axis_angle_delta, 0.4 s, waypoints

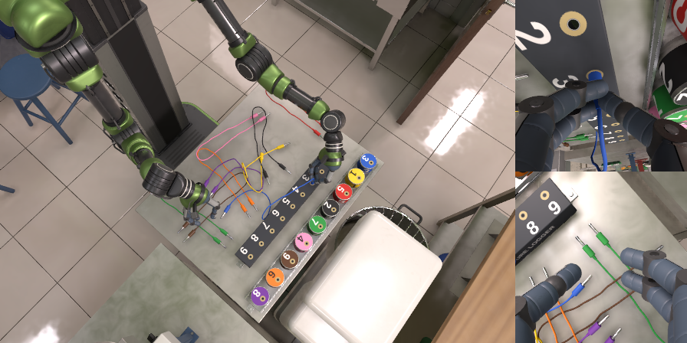R 561 -273 183, 38 -18 -91, -56 -82 -7, 35, tips 0 -27 146, 12 26 146, -12 26 146. L 746 108 79, 0 -53 -84, 95 -27 17, 0, tips 0 6 144, 12 -3 144, -12 -7 147. Base. Camera 856 -362 1369, -21 26 -94, 76 65 1

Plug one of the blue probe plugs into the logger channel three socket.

right position: -0.1 0.0 0.1; thumb: 0.0 0.0 0.0; index: 0.0 0.1 0.0; middle: 0.0 0.0 0.0
left position: -0.1 0.0 0.6; rotation: 0.96 0.04 -0.29 0.3; thumb: 0.0 -0.5 -0.2; index: 0.0 0.2 0.0; middle: 0.0 0.6 -0.3
base: 0.0 0.0 0.0
